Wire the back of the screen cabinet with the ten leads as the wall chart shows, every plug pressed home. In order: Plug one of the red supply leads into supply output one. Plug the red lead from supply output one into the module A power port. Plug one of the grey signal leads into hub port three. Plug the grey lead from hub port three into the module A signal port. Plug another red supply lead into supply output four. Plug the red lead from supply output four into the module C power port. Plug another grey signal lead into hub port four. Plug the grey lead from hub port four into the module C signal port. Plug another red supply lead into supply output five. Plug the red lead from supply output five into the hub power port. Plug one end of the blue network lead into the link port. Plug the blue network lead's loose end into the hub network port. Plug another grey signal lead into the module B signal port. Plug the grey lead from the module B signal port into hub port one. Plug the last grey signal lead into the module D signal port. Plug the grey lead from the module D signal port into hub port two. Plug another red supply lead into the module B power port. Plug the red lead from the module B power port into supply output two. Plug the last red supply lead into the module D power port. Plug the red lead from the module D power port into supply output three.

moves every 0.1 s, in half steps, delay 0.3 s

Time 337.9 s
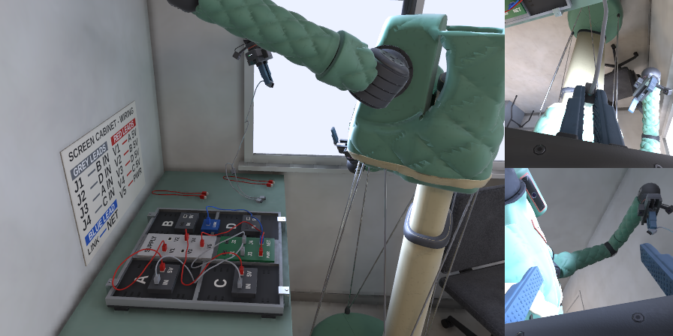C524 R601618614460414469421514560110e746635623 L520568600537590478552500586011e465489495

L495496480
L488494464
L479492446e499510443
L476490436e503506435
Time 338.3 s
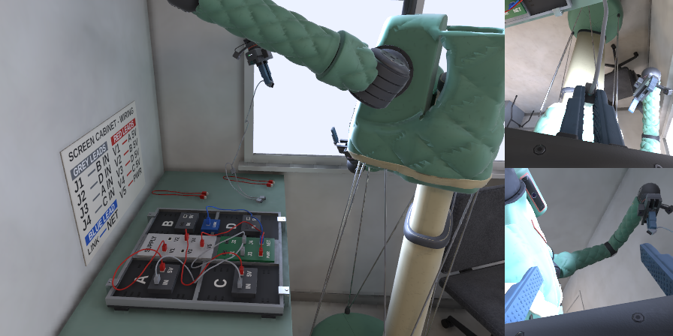C524 R602618614460414469421514560110e746635623 L520568600537590478552500586011e465489495

L473490435e504508433
L473490435e506512432
L474490437e507516434
L474490437e509516435
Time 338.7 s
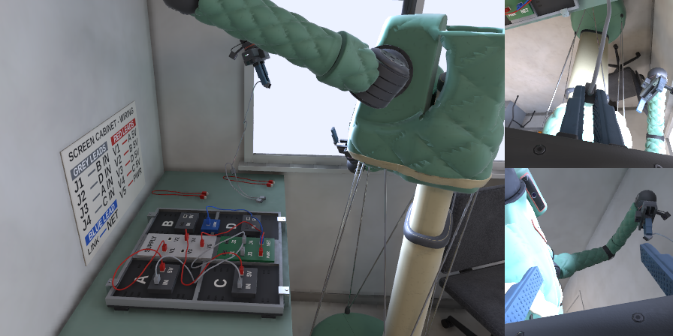C524 R602618614460414469421514560110e746635623 L516567591537590478551499586011e465490484

L474490437e510514433
L475492439e514512436
L478492442
L484492453
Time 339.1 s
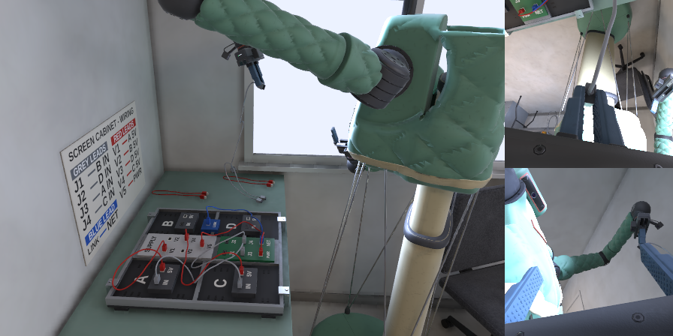C524 R601618614460414469421514560110e746635623 L510565578537590478552500586011e467492468

L490494472
L497496491
hold
hold
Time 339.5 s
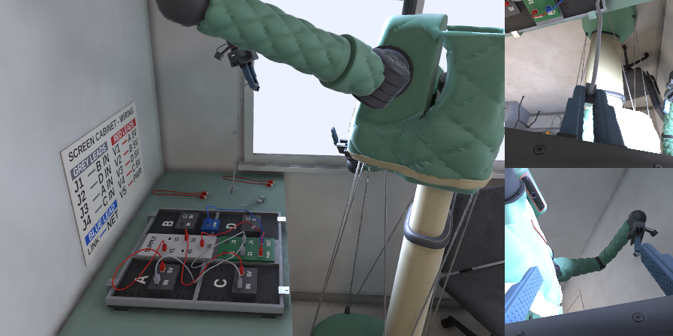C524 R601618613460414468421514560110e746635623 L505564566537590478552499586011e470495455

hold
hold
L506496498
L506496500
